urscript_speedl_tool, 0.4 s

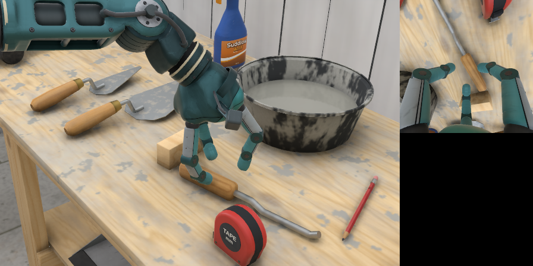R 40 438 654, 19 98 2, -97 19 15, 51, tips 0 -34 153, 29 17 152, -29 17 152. Camera 488, 1 51 86, 100 -2 0

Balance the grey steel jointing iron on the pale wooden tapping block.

speedl(in_tool([0.002, 0.011, 0.063, 0.00, 0.00, 0.00]), a=5)
rq_move(166)
set_thumb([0.000, 0.000, 0.000])
set_index([0.000, 0.000, 0.000])
set_middle([0.000, 0.000, 0.000])
